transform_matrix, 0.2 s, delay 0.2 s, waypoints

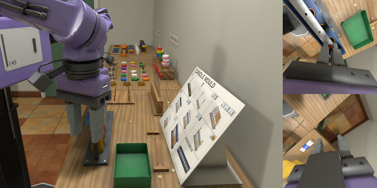R 601 -349 255, 0 0 -100, 99 -13 0, 42. L 483 -94 200, 1 0 -100, 92 -39 1, 13. Base. Camera 826 -711 498, -27 90 -35, 95 30 2
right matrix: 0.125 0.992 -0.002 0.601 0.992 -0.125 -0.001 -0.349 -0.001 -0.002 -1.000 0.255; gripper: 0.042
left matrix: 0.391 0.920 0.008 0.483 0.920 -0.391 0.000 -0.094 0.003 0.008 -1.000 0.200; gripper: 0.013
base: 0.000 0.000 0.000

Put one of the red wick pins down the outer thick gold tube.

right matrix: 0.125 0.992 0.002 0.601 0.992 -0.125 -0.003 -0.349 -0.003 0.002 -1.000 0.255
left matrix: 0.399 0.917 0.001 0.483 0.917 -0.399 -0.004 -0.094 -0.003 0.002 -1.000 0.196; gripper: 0.005
